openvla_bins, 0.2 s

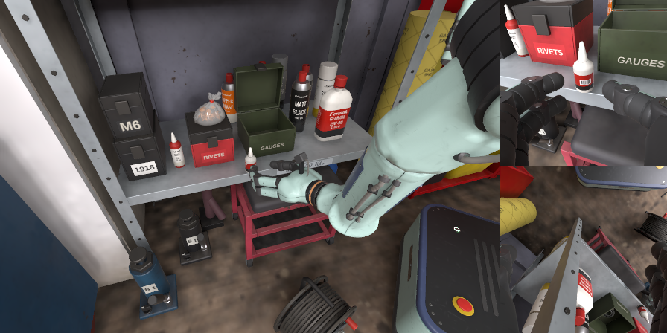R 499 -295 616, 1 76 65, -48 57 -66, 152, tips 0 -92 177, 15 90 178, -15 90 178. L 46 10 704, -55 -26 79, 81 -39 44, 43, tips 0 34 177, 15 -32 178, -15 -32 178. Camera 523, -1 -76 -65

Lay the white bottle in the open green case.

128 128 128 128 128 128 255 128 128 128 128 128 128 128 128 128 123 126 134 128 128 128 73 128 128 128 128 128 128 128 128 128
